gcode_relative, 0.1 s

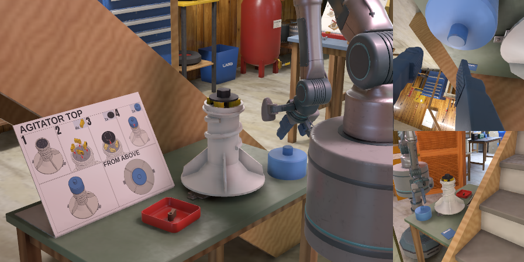R 488 -95 129, 68 -14 -72, 20 98 -1, 56. Base. Camera -925 1053 778, 81 -48 -34, -51 -86 0

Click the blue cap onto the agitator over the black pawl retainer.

G91 G1 X0.0 Y0.2 Z-0.6
